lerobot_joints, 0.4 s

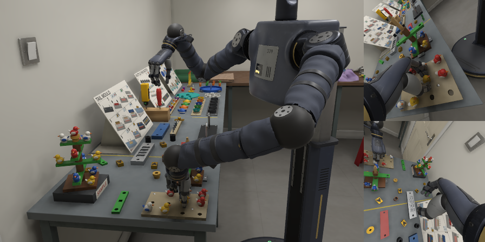R joints 23 58 7 131 76 -97 12, 420 -301 1132, 0 0 -100, 88 47 0, 38, tips 15 20 124, 24 73 125, 6 73 126, -10 41 66, -21 39 60. L joints 63 38 -93 82 110 -54 -79, 469 122 827, -1 1 -100, 28 96 0, 26, tips 15 -26 125, 23 -67 125, 6 -68 125, -10 -40 66, -21 -39 60. Torso joints 770. Base. Camera 717 947 1374, -28 -91 -31, -95 30 -3
{"right_j1.pos": 22.6, "right_j2.pos": 58.1, "right_j3.pos": 6.5, "right_j4.pos": 130.6, "right_j5.pos": 75.8, "right_j6.pos": -96.6, "right_j7.pos": 11.6, "right_grip.pos": 39, "right_thumb_x.pos": 14.8, "right_thumb_y.pos": 20.3, "right_thumb_z.pos": 124.3, "right_index_x.pos": 24.0, "right_index_y.pos": 72.7, "right_index_z.pos": 125.4, "right_middle_x.pos": 6.4, "right_middle_y.pos": 73.2, "right_middle_z.pos": 125.6, "right_ring_x.pos": -9.8, "right_ring_y.pos": 40.5, "right_ring_z.pos": 66.0, "right_little_x.pos": -21.4, "right_little_y.pos": 38.6, "right_little_z.pos": 59.6, "left_j1.pos": 62.9, "left_j2.pos": 38.5, "left_j3.pos": -93.3, "left_j4.pos": 81.8, "left_j5.pos": 110.4, "left_j6.pos": -54.0, "left_j7.pos": -78.5, "left_grip.pos": 27, "left_thumb_x.pos": 15.2, "left_thumb_y.pos": -26.3, "left_thumb_z.pos": 124.7, "left_index_x.pos": 23.3, "left_index_y.pos": -67.4, "left_index_z.pos": 125.1, "left_middle_x.pos": 6.3, "left_middle_y.pos": -67.9, "left_middle_z.pos": 125.4, "left_ring_x.pos": -9.8, "left_ring_y.pos": -40.1, "left_ring_z.pos": 65.9, "left_little_x.pos": -21.0, "left_little_y.pos": -39.2, "left_little_z.pos": 59.6, "t1.pos": 770.4, "forward.pos": 0.0, "left.pos": 0.0, "turn_left.pos": 0.0}

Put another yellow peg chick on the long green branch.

{"right_j1.pos": 22.6, "right_j2.pos": 58.1, "right_j3.pos": 6.5, "right_j4.pos": 130.6, "right_j5.pos": 75.8, "right_j6.pos": -96.6, "right_j7.pos": 11.6, "right_grip.pos": 40, "right_thumb_x.pos": 14.9, "right_thumb_y.pos": 19.5, "right_thumb_z.pos": 124.3, "right_index_x.pos": 24.1, "right_index_y.pos": 73.4, "right_index_z.pos": 125.4, "right_middle_x.pos": 6.5, "right_middle_y.pos": 73.6, "right_middle_z.pos": 125.5, "right_ring_x.pos": -9.8, "right_ring_y.pos": 40.6, "right_ring_z.pos": 66.2, "right_little_x.pos": -21.1, "right_little_y.pos": 38.6, "right_little_z.pos": 59.6, "left_j1.pos": 62.9, "left_j2.pos": 38.5, "left_j3.pos": -93.3, "left_j4.pos": 81.9, "left_j5.pos": 110.3, "left_j6.pos": -54.0, "left_j7.pos": -78.5, "left_grip.pos": 16, "left_thumb_x.pos": 15.3, "left_thumb_y.pos": -33.2, "left_thumb_z.pos": 124.7, "left_index_x.pos": 23.3, "left_index_y.pos": -63.4, "left_index_z.pos": 125.1, "left_middle_x.pos": 6.3, "left_middle_y.pos": -62.9, "left_middle_z.pos": 125.4, "left_ring_x.pos": -9.9, "left_ring_y.pos": -40.0, "left_ring_z.pos": 65.9, "left_little_x.pos": -21.5, "left_little_y.pos": -39.3, "left_little_z.pos": 59.1, "t1.pos": 770.4, "forward.pos": -0.1, "left.pos": 0.0, "turn_left.pos": 0.0}
